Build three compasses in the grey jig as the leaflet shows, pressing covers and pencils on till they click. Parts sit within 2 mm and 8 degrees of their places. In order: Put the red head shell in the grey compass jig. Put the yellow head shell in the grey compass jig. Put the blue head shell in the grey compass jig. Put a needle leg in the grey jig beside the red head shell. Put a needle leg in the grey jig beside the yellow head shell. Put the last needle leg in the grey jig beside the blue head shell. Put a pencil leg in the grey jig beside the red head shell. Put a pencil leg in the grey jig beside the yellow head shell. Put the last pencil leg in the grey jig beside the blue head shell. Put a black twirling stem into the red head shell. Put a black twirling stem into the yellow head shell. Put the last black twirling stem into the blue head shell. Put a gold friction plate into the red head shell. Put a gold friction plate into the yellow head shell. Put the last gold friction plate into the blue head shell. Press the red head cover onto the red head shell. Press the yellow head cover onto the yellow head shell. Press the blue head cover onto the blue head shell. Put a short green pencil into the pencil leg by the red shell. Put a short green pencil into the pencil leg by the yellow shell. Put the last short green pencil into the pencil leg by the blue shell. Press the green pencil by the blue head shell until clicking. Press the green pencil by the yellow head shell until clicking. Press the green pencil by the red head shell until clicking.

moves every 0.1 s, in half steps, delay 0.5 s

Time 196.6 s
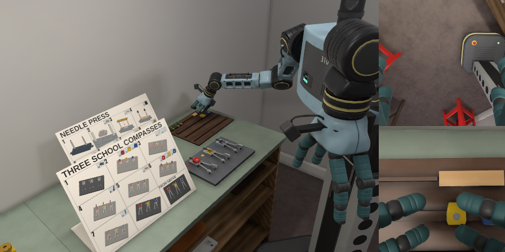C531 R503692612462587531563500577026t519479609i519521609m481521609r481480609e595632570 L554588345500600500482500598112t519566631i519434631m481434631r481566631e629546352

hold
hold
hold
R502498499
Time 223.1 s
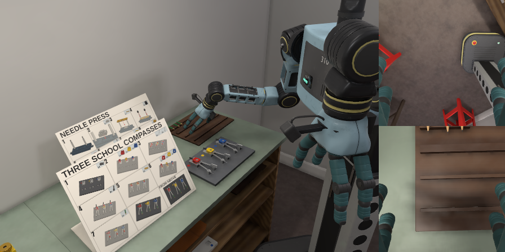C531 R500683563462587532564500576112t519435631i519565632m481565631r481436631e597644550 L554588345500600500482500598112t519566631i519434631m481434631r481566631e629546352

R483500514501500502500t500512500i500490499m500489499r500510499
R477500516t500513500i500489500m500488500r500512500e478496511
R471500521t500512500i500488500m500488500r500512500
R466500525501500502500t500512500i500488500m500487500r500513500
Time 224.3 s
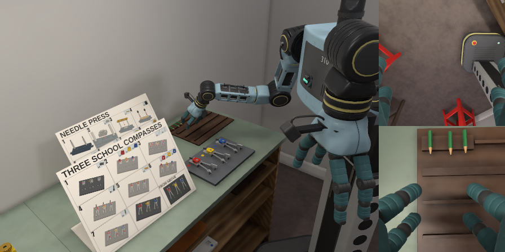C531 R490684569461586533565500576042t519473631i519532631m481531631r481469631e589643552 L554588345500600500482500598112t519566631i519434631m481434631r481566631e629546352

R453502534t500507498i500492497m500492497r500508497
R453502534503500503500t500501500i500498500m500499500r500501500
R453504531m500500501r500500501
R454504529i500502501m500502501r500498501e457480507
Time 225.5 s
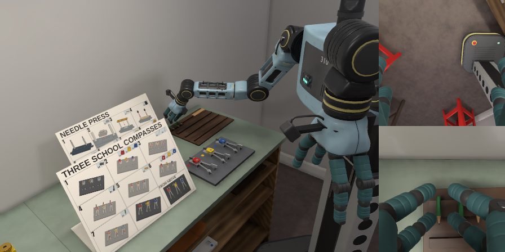C531 R467686584458584535564500577012t519486631i519514631m481514631r481486631e567636554 L554588345500600500482500598112t519566631i519434631m481434631r481566631e630546352

R491510508
R494508505
R497506503
hold
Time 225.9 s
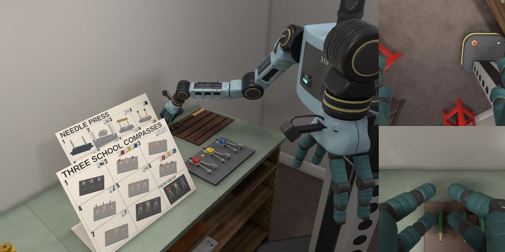C531 R463688587458583536564500577012t519486631i519514631m481514631r481486631e561634554 L554588345500600500482500598112t519566631i519434631m481434631r481566631e630546352

hold
hold
hold
hold
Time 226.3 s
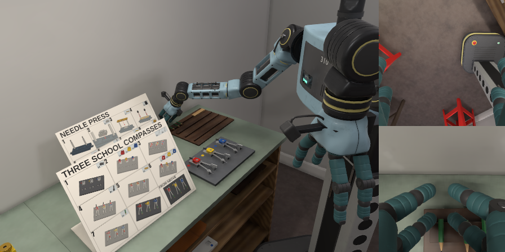C531 R461690589457583535564500577012t519486631i519514631m481514631r481486631e559633553 L554588345500600500482500598112t519566631i519434631m481434631r481566631e630546352

R503498500
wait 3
R497508503504500505500t500505500i500495500m500495500r500505500
R494516505508498509500
R494524505508498509500t500505500i500495500r500505500
R497524503506498508500t500505500i500495500m500495500r500505500
R502520499504500505500t500505500i500495500m500495500r500505500
R506514498i500495500r500505500
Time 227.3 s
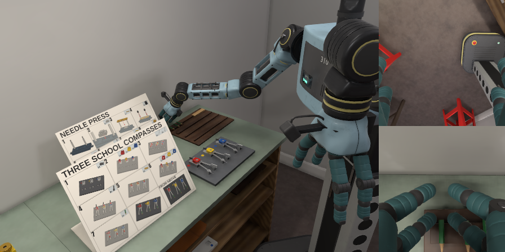C531 R461690589457583536564500577012t519486631i519514631m481514631r481486631e558633553 L554588345500600500482500598112t519566631i519434631m481434631r481566631e630546352

R512508493t500505498i500493497m500494497r500506497
R515502490t500509496i500487494m500488495r500512495
Rt500505498i500493497m500494498r500506498
R507494496m500495498r500505498
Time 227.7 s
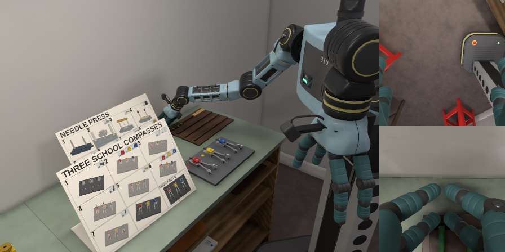C531 R459693589453580538563500577001t519492631i519509631m481509631r481491631e558633552 L554588345500600500482500598112t519566631i519434631m481434631r481566631e630546352

R503488500499500498500t500500499i500498499m500499499r500501499
R501480502495500494500t500495499i500504499m500504499r500496499
R507478496489500486500t500491500i500508500m500508500r500492500
R517480489482500478500t500492500
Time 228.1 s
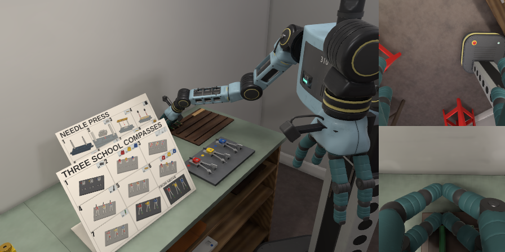C531 R461695588453579539564500577000t519495631i519506631m481506631r481494631e560634552 L554588345500600500482500598112t519566631i519434631m481434631r481566631e630546352

R528490480476500471500i500505500
R534498472473500467500t500499500m500502500
R534506472479500474500
R529510476
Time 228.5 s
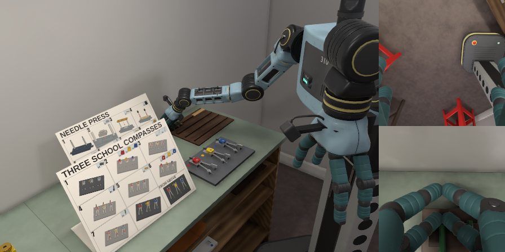C531 R461694588453580538564500577000t519493631i519507631m481507631r481493631e561634552 L554588345500600500482500598112t519566631i519434631m481434631r481566631e630546352

R521508485
hold
R506502498
hold
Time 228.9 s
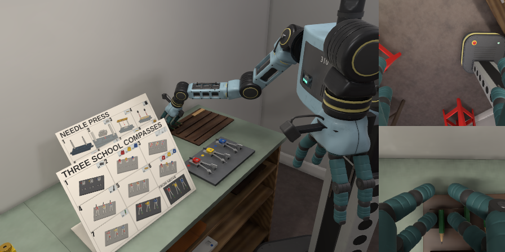C531 R465692585465589529564500577012t519485631i519514631m481514631r481486631e558633553 L554588345500600500482500598112t519566631i519434631m481434631r481566631e630546352

hold
hold
R500506500
R500514500
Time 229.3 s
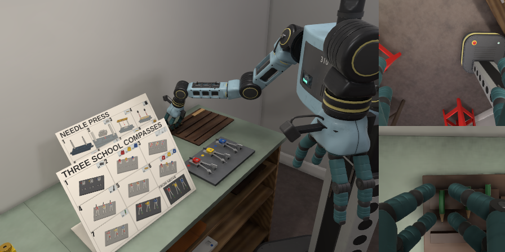C531 R469694582471593524564500577012t519486631i519514631m481514631r481486631e559633552 L554588345500600500482500598112t519566631i519434631m481434631r481566631e630546352

R500518500500498500500
R501516502
R501512502
hold
hold
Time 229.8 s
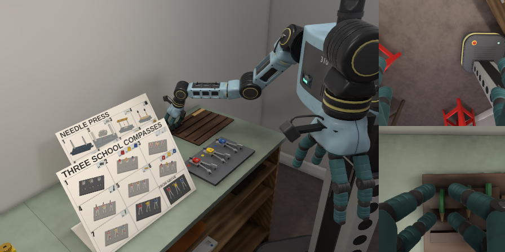C531 R469694582471593524564500577012t519486631i519514631m481514631r481486631e559633552 L554588345500600500482500598112t519566631i519434631m481434631r481566631e630546352

hold
Rt500505500i500495500m500495500r500505500
hold
Rt500505500i500495500m500495500r500506500
